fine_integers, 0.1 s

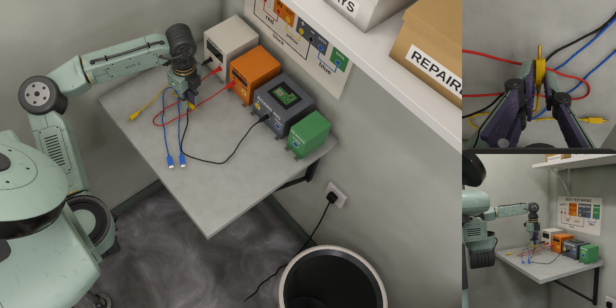R 660 236 80, 2 -1 -100, -98 -21 -1, 11. Base. Camera 235 -485 1196, 32 39 -86, 80 -60 3
66047,23647,7982,-24409,19692,-269,1097,0,0,0

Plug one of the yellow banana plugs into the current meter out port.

68629,22293,8082,-27424,15135,-385,21,27,6,-2
